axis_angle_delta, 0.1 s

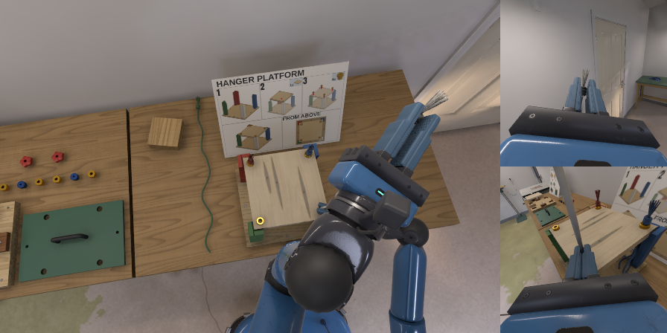R 533 -84 1061, 46 82 -34, 87 -49 0, 5. L 529 -92 1587, 71 -68 18, -62 -73 -29, 14. Base. Camera 378 134 1940, 33 -4 -94, -15 -99 -1

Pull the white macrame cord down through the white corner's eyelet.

right position: -0.1 -0.2 -0.3; rotation: -0.30 0.60 0.74 0.1; gripper: 4.4
left position: 0.0 0.0 -0.2; gripper: 1.1
base: 0.0 0.0 0.0
